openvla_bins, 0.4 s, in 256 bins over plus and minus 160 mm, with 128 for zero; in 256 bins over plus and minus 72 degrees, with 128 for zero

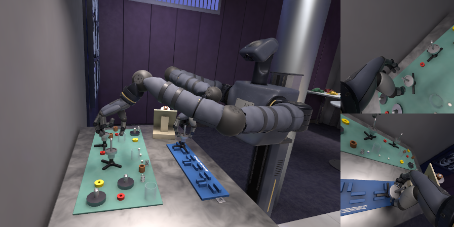R 64 97 916, -8 96 27, -97 -14 22, 37, tips 15 20 124, 24 73 126, 6 73 125, -10 42 56, -22 42 51. L -214 68 728, -8 96 27, 99 5 11, 52, tips 15 -14 124, 24 -80 125, 6 -80 125, -10 -40 66, -21 -39 59. Base. Camera 1281, 8 -96 -27

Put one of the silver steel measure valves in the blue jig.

128 131 129 128 128 128 60 128 128 128 128 128 128 128 128 128 128 128 128 128 128 128 128 128 128 128 128 128 137 128 128 128 128 128 128 128 128 128 128 128 128 128 128 128 128 128 128
